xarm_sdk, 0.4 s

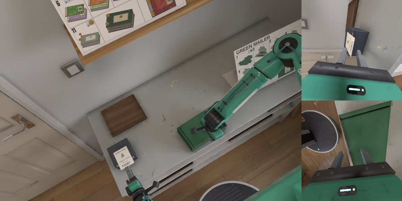R 459 -27 96, 5 0 -100, 100 1 5, 57. L 501 408 87, 95 1 -31, -31 0 -95, 31. Base. Camera 181 282 1186, 48 -12 -87, -47 -87 -14
right.set_servo_cartesian([459.0, -26.7, 96.4, 177.1, -0.2, 90.4])
right.set_gripper_position(444)
left.set_servo_cartesian([500.7, 407.6, 86.8, -108.1, 0.0, -89.7])
left.set_gripper_position(240)
base.move(0.0, 0.0, 0.0)

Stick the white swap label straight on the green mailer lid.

right.set_servo_cartesian([473.4, -29.8, 119.9, 176.9, -1.2, 75.0])
right.set_gripper_position(406)
left.set_servo_cartesian([527.6, 406.8, 83.1, -108.2, 0.1, -89.5])
left.set_gripper_position(0)
base.move(0.0, 0.1, 0.0)
